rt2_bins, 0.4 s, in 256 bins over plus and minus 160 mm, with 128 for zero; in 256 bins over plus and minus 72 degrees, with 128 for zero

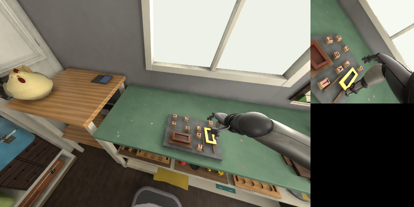R 438 -176 155, 0 0 -100, 99 15 0, 81, tips 13 -11 103, 20 89 104, 5 90 105, -8 34 56. Base. Camera 128 18 574, 67 17 -72, 25 -97 0

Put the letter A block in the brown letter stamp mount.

0 134 138 100 127 128 114 66 128 140 129 128 115 129 128 116 128 128 128 128 128 128 128
